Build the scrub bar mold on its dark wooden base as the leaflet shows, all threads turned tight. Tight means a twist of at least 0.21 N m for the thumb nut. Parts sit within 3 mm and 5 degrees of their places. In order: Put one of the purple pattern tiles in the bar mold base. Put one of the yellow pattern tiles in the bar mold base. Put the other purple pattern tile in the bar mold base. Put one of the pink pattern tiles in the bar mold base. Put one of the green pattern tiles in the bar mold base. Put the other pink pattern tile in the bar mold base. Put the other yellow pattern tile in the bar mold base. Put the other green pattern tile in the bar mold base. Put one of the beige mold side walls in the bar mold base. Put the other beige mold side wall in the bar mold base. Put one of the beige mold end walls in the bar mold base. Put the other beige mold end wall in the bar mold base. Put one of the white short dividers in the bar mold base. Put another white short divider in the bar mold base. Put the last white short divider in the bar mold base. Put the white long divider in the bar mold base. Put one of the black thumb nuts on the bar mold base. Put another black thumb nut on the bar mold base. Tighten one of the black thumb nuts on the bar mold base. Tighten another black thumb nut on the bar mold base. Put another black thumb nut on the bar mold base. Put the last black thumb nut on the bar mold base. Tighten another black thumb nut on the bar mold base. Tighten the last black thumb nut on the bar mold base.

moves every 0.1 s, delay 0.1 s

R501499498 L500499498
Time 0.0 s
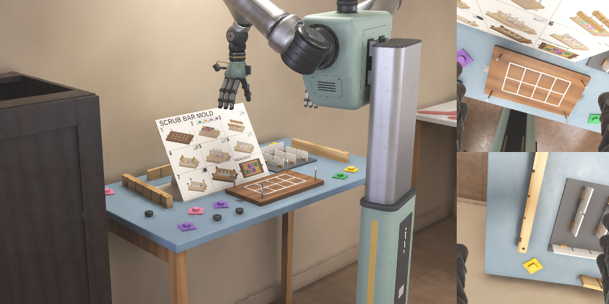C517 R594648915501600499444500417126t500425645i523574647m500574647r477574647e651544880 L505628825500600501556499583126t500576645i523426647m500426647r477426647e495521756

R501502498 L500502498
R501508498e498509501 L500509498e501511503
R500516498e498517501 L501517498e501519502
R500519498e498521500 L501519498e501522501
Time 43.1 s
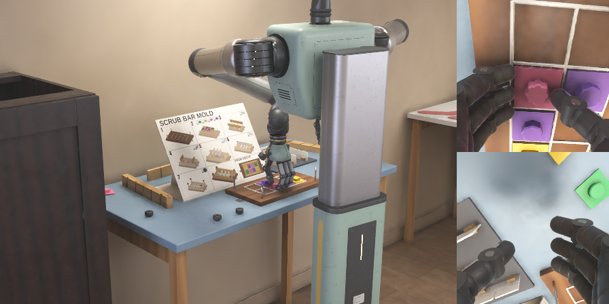C517 R590674863500600500529500404034t500473645i523525646m500525647r477525646e656572868 L540695799500600501434499575035t500528645i523475647m500475647r477474646e475588806

L481454495500494500500t500499500
L467455491500492500500e465460480
L452465487500491500500e453466465
L443478485499490500500e446475452
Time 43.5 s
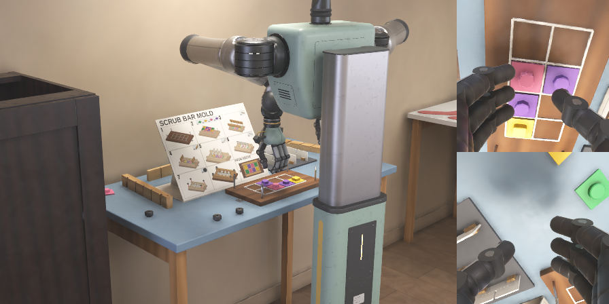C517 R590674863500600500529500404034t500473645i523525646m500525647r477525646e656572868 L532679798500600501429499570036t500528645i523474647m500475647r477474646e467576802

L438488484499489500500
L437495484500488500500
L438499485500487501500
L438500484500486501500e465495425
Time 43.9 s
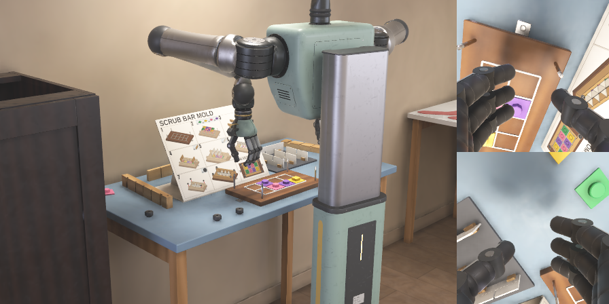C517 R590674863500600500529500404034t500473645i523525646m500525647r477525646e656572868 L506673792501600501418500557035t500527645i523474647m500475647r477474646e442569778

L438500484500486501500
L438499484500486500500
L438500485500485500500
L437500485500485501500
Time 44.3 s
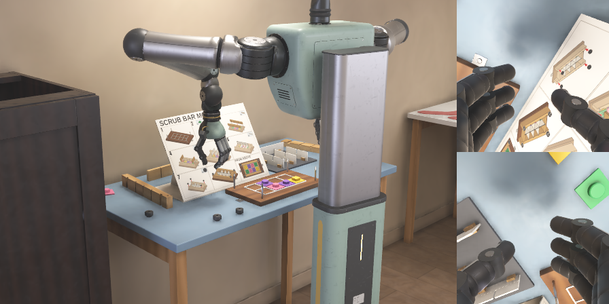C517 R590674863500600500529500404034t500473645i523525646m500525647r477525646e656572868 L476673785500600500407500537035t500527645i523474647m500475647r477474646e428568736

L437500485499485501500e501504447
L438499485499485501500e504503456
L438499487500485501500e505502465
L437499490500486500500
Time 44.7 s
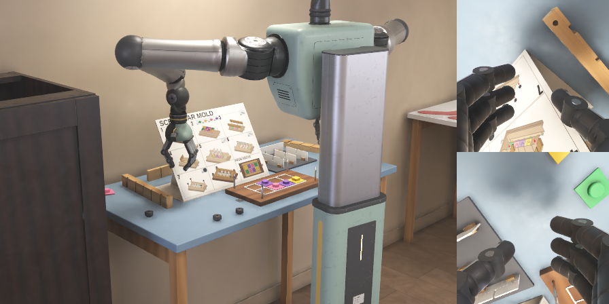C517 R590674862500600500529500404034t500473645i523525646m500525647r477525646e656572868 L452673780500600500402500518035t500527645i523474647m500475647r477474646e429570719

L437499495500487500500
L438500501500487501500
L439500510500487501500
L441500520500488501500
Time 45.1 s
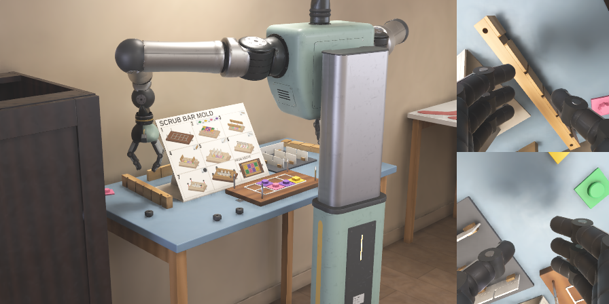C517 R590674862501600500529500404034t500473645i523525646m500525647r477525646e656572868 L420673779500600500400500495035t500527645i523474647m500475647r477474646e429571714

L445500530500489501500e494495547
L450504535500490501500e496497556
L455510536500492501500e499510558
L467516528500494501500
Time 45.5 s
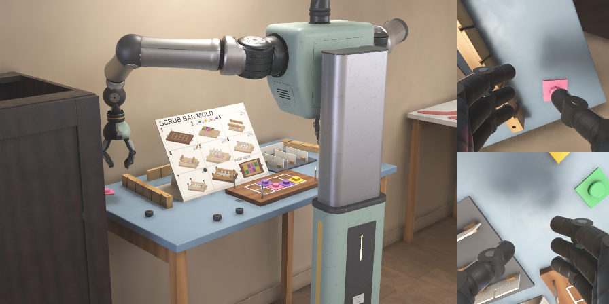C517 R590674863501600500529500404034t500473645i523525646m500525647r477525646e656572868 L399674790501600500402501481035t500527645i523474647m500475647r477474646e428569730

L484521515500496501500
L495517505
L500508499
hold
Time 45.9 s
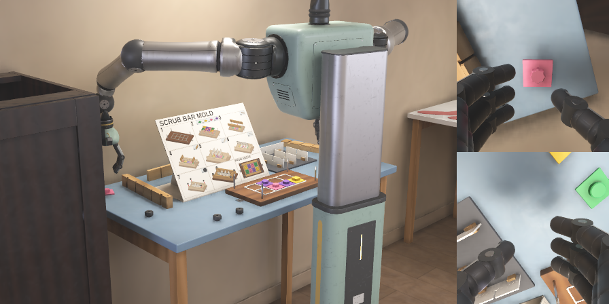C517 R590674863501600500529500404034t500473645i523525646m500525647r477525646e656572868 L390682798500600499403500475035t500527645i523474647m500475647r477474646e429576745

L501499499
hold
R503503496500504500500
R508508488500512500500
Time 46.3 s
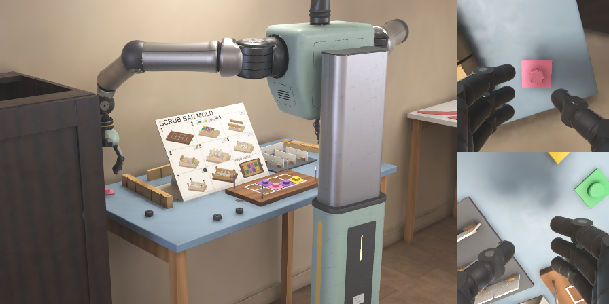C517 R590674862500600500529500404034t500473645i523525646m500525647r477525646e656573868 L390682798500600500403500475035t500527645i523474647m500475647r477474646e429576745

R514514477500522500500
R519520468501532501500
R522524463501537501500
R523525463500538501500
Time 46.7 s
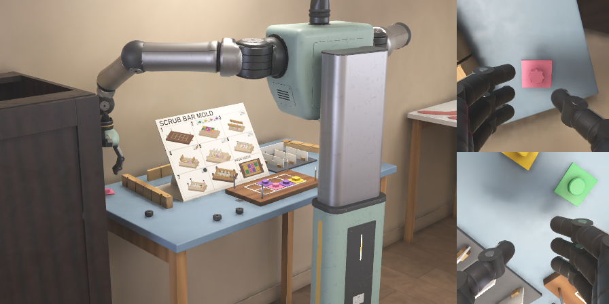C517 R596681852500600501491501400034t500473645i523525646m500525647r477525646e661579866 L390682798500600500403500475035t500527645i523474647m500475647r477474646e429576744

R520522468500534501500
R515516475500525500500
R509509484500515500500
R504503493500507500500
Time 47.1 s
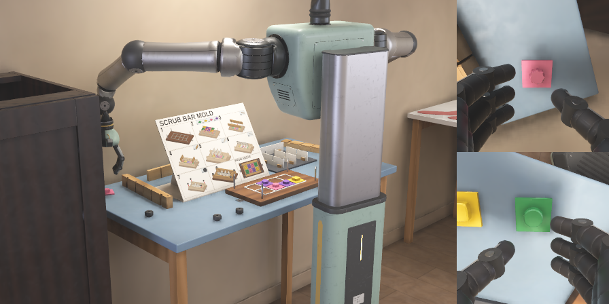C517 R603689840501600501452501413034t500473645i523525646m500525647r477525646e664583864 L390682798500600500403500475035t500527645i523474647m500475647r477474646e429576745

hold
hold
R502513500 L501499499
R502525500
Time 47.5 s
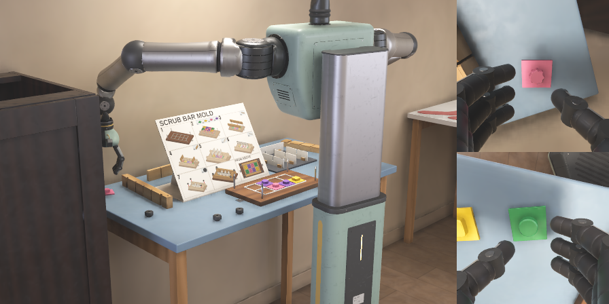C517 R604691838501600501446501416034t500473645i523525646m500525647r477525646e664585863 L390682798500600500403500475035t500527645i523474647m500475647r477474646e429576745

R502527500
R501521500
R501512499500500501500
R501504499
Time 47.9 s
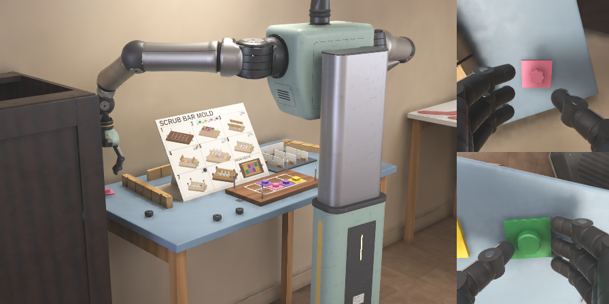C517 R604701838501600501446501416034t500473645i523525646m500525647r477525646e662589864 L390682798500600500403500475035t500527645i523474647m500475647r477474646e429576745

hold
hold
Rt500501500i500499500m500498499r500499500
Rt500504500i500496500m500494499r500496500
Rm500495500r500496500
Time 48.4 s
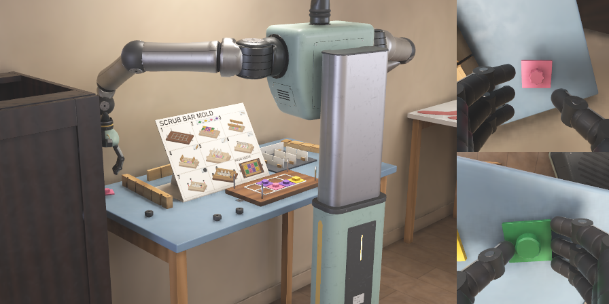C517 R604702838500600501446501416033t500473644i523525646m500524646r477525646e662589864 L390682798500600500403500475035t500527645i523474647m500475647r477474646e429576745

Ri500496500m500501500r500495500
Rt500504499i500498499m500498499r500498499
Rt500505498m500497499
R501499499t500507498i500497499r500497499
R500490499500498500500m500496500
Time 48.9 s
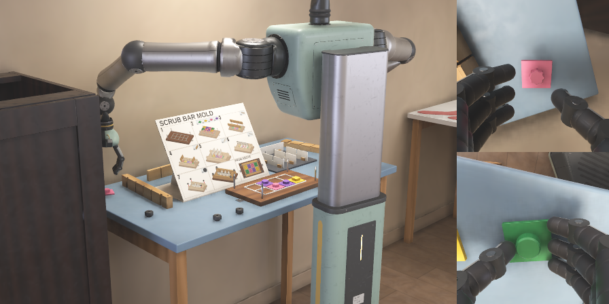C517 R604701838500600501446501416030t500474644i523522646m500522646r477522646e663589863 L390682798500600500403500475035t500527645i523474647m500475647r477474646e429576745

R497478500500495500500t500508499i500497500r500497500
R486467502500487500500t500508498m500496499r500496499
R474464503500479500500t500509498i500496499m500495499r500495499
R458474505500471499500t500510497i500495499
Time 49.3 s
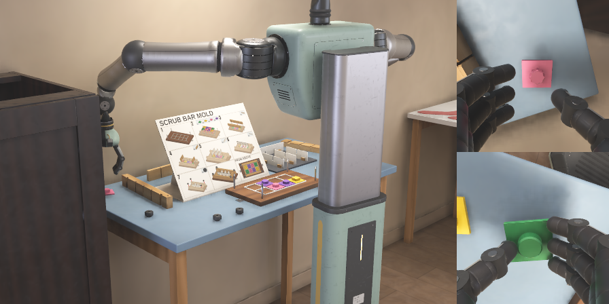C517 R600691839500600501459501409028t500476645i523522646m500522647r477522646e662586864 L390682798500600500403499475035t500527645i523474647m500475647r477474646e429576745

R448488505500465499500
R443495500500462499500t500511496m500494498r500494498e428497525
R444498491500461500500e426497517
R448499480501461500500t500513496i500494498m500493498r500493498
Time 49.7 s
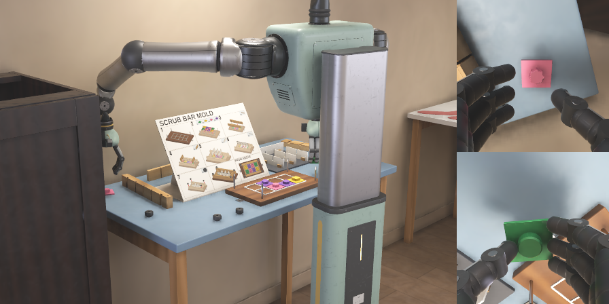C517 R578686841500600500510500400028t500476644i523522646m500522647r477522646e637584875 L389682798500600499403499475035t500527645i523474647m500475647r477474646e429576745

R453500471501464500500
R457502466500469501500t500514495i500493498m500492498r500492498
R462506467500474501500t500515495i500492498
R475512477500484500500t500516494m500491497r500491497
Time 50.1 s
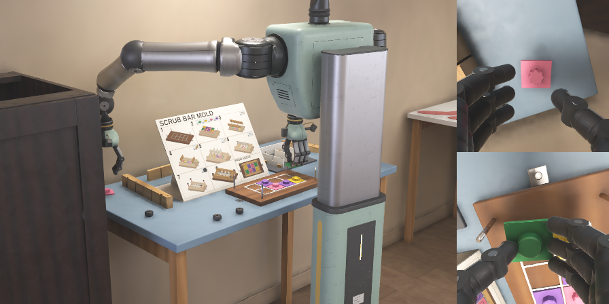C517 R555688827500600501560501420028t500476644i523522646m500522647r477522647e600587877 L389682798500600500403500475035t500527645i523474647m500475647r477474646e429576744

R488515488500492500500
R498510497t500518493i500491497m500490497r500490497
hold
R502500500500500501500t500520493i500490497r500489497
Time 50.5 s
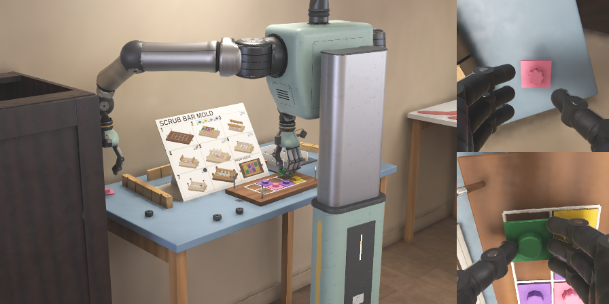C517 R552692825500600501566501425028t500476644i523522646m500522647r477522647e595590875 L390682798500600500403500475035t500527645i523474647m500475647r477474646e429576745

Rt500520492m500489496
hold
R501500500t500522491i500488496m500488496r500488496 L501501500
R500506500499501500500 L500511503500498500500
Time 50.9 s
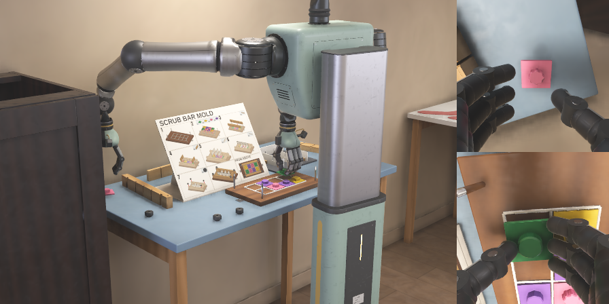C517 R551692824499600501566501425028t500476644i523522647m500522647r477522647e595591875 L389683798500600500403500475035t500527645i523474647m500475647r477474646e429576745

R500512501498501499500t500523490m500487496r500487496e502506500 L498523507500496501500
R500511501e501505500 L497532508500495501500
R501506500t500525489i500487495m500486495r500486495e500502500 L498534507501495500500
R501503499 L500530503
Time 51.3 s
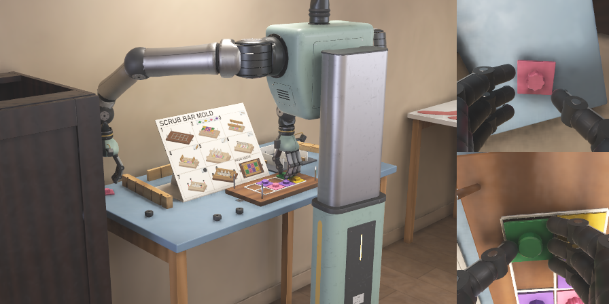C517 R551696825500600499566499424028t500476644i523522646m500522647r477522647e595593875 L388695801500600500405500469035t500527645i523474647m500475647r477474646e431584753

Rt500526488i500486495m500485495r500485495 L501522500
R501500499 L501511499500500501500
Rt500528487i500485495m500484494
L502502499
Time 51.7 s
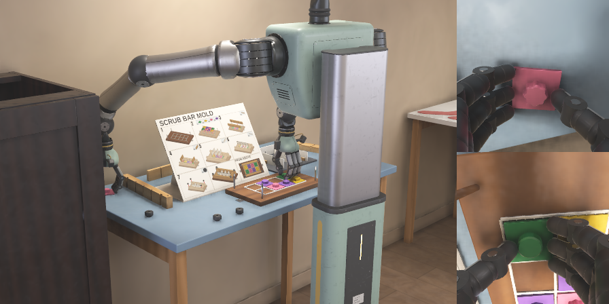C517 R551697825500600499566499425028t500476644i523522646m500522647r477522647e595593875 L387701802499600500405499468034t500526644i523474647m500474647r477474646e432589755

Rt500530486i500484494r500484494 Lt500501501
Lt500500501i500502500r500501500
Rt500523491i500489496m500488496r500488496 Lt500496501i500501500r500505500
Rt500509498i500497499m500497499r500497499
Rt500498500i500503500m500503500r500503500 Lt500496500r500499500
Rt500497500i500504500m500504500r500504500 Lt500495500r500499500
Rt500496500m500504500r500504500 Lt500499500r500501500
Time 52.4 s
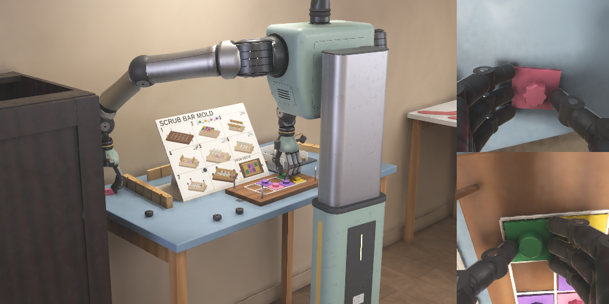C517 R551697825500600499566499425029t500476644i523523646m500523647r477523646e595593875 L387701802498600500405498468032t500524645i523475647m500474647r477475647e432589755

Rm500503500r500502500 L503502499t500488496i500507498m500507498r500508498
Rt500499500i500501500 Lt500477490i500513496m500513496r500515496
R501498500m500502500 L503500499t500469485i500517495m500517495r500519495
R502489500 L503489499500502500500r500518494
R506478502500499501500m500501500 L505475497500505500500
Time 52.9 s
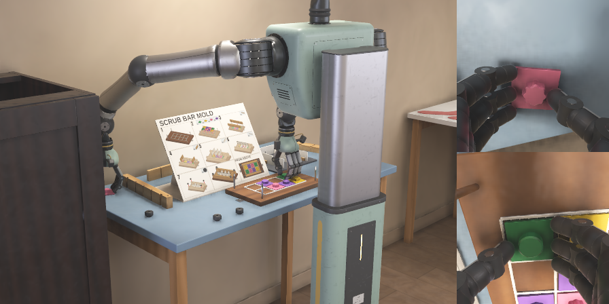C517 R551697825500600499566499425035t500473645i523526646m500526646r477526646e595593875 L387701802499600500405499468029t500523645i523477646m500477646r477477646e432589755

R521472509500498501500m500499500 L515459490500510500500r500518494
R538473517500496500500 L528453482500515500500
R549481523500495500500 L540460474500519500500
R554490526500494500500e570484503 L549474468500522500500
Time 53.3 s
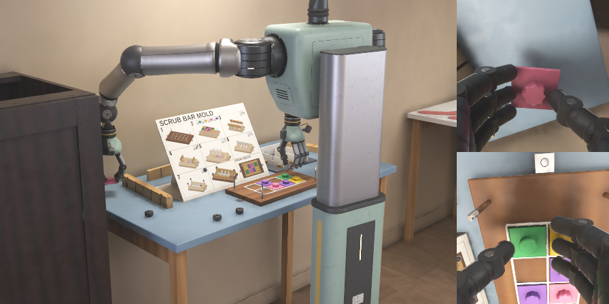C517 R559686829500600499568500427035t500473645i523526646m500526646r477526646e606585878 L393687798499600500402499481028t500523645i523476646m500476646r477477647e429578742

R554496527501494500500 L553487466500524500500
R554498528501493500500 L555495465499526500500
R554499527500493500500 L554498466499528499500
R555500528501493500500 L556499467500530499500
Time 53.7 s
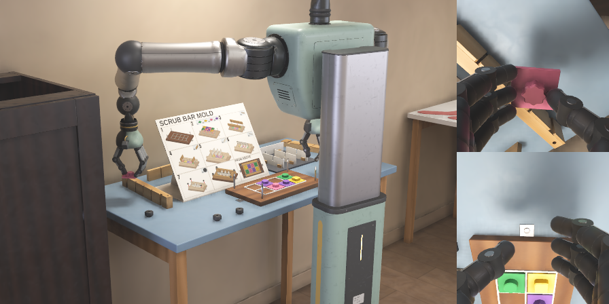C517 R585683841499600499575500434035t500473645i523526646m500526646r477526646e648580872 L418680782498600500402498521028t500523645i523476646m500476646r477477647e429574715

R556501528501493500500 L559499472500531500500
R555502527501494500500 L561499479500532500500
R552505526501495500500 L562500490500532499500
R546508523500495499500 L562500499499533499500
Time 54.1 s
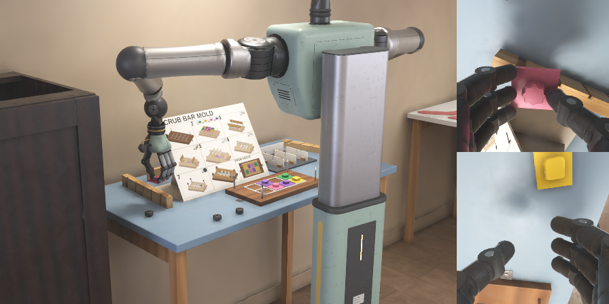C517 R609684853499600500581501442035t500473645i523526646m500526646r477526646e678579852 L443680771499600501423498564028t500523645i523476646m500476646r477477647e431576706

R531512516500497499500 L561500510499533500500
R515515509 L559500519500533500500e490496559
R505511503 L557500525500534499500e493496572
L555499529500533499500e500499580
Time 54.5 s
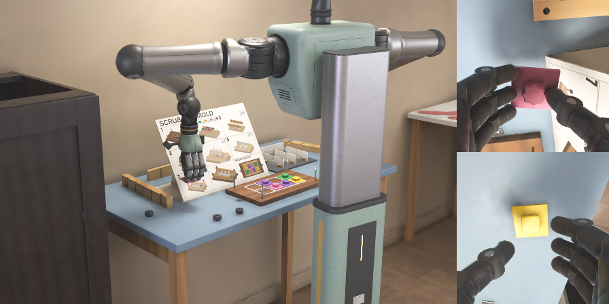C517 R620690859499600500583500444035t500473645i523526646m500526646r477526646e683580846 L469680776499600501463498593028t500523645i523476646m500476646r477477647e428575730

L556500531500533499500e509500587
L555500532500532500500e519503586
L555499533500531500500e527503583
L555499533500530499500e536497577
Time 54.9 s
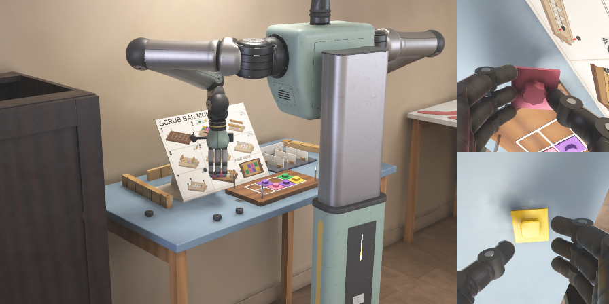C517 R620690858499600500583501444035t500473645i523526646m500526646r477526646e683580846 L494680790499600501512499599028t500523645i523476646m500476646r477477647e436576768

L554499532500528499500e541497569
L554499532500526500500e546501562
L555502532500525500500e548505554
Re499500501 L553506531501523499500e548507544
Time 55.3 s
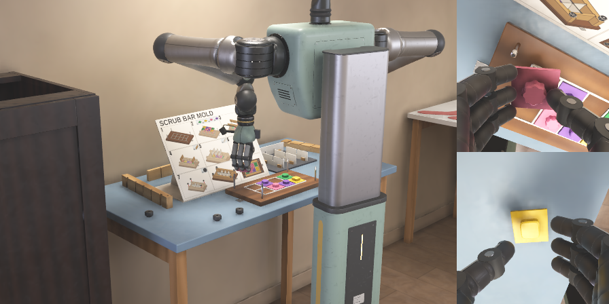C517 R620690859499600500583501444035t500473645i523526646m500526646r477526646e683580846 L515680803500600500547500588028t500523645i523476646m500476646r477477647e451575790

L550513529501520499500e548510537
L544520526500517499500e545517529
L528523516500511499500
L512524506501506500500
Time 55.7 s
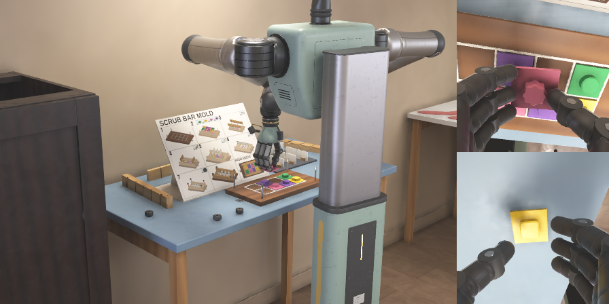C517 R620690859499600500583501444035t500473645i523526646m500526646r477526646e683580846 L539687816500600500573500568028t500523645i523476646m500476646r477477647e475582807

L502515500
hold
hold
hold
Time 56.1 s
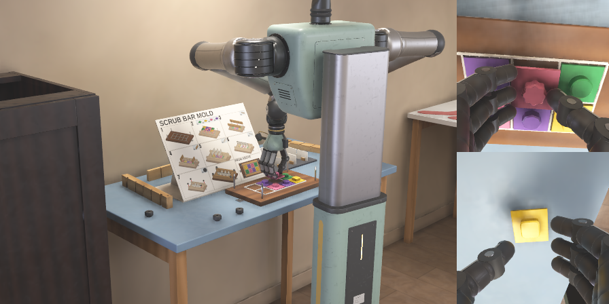C517 R620690858499600500583501444035t500473645i523526646m500526646r477526646e683580846 L540692817500600501575500566028t500523645i523476646m500476646r477477647e477585808

R500513499 L499505500501500500500
R499525498 L499510500501499500500
R499527498 L499510499
R499522499 L500506499
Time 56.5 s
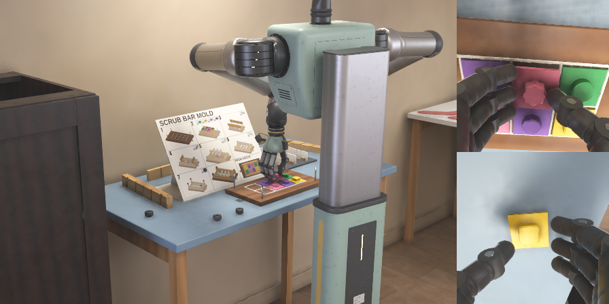C517 R620696858499600500583500444035t500473645i523526646m500526646r477526646e681581848 L540695817500600501575499566028t500523645i523476646m500476646r477477647e477586807

R500513498 L500503499
L500501498
L500500498
Rt500500501
